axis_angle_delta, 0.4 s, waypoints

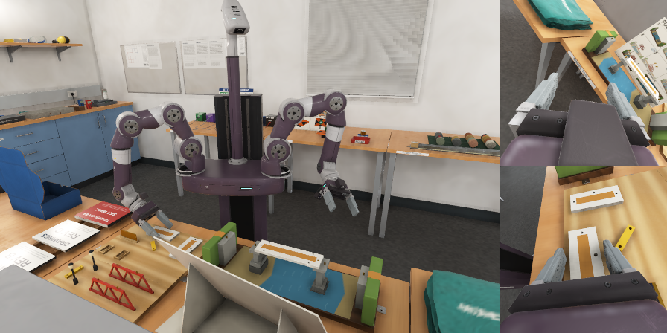R 280 -248 19, 24 76 -61, 95 -31 0, 71. L 221 443 108, 89 22 -41, 38 -86 36, 94. Base. Camera 1240 256 651, -93 -14 -35, -14 99 -3

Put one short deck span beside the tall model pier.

right position: 0.0 0.1 0.0; rotation: -0.77 0.10 -0.63 0.5; gripper: 6.5
left position: 0.0 0.0 0.0
base: 0.0 0.0 0.0
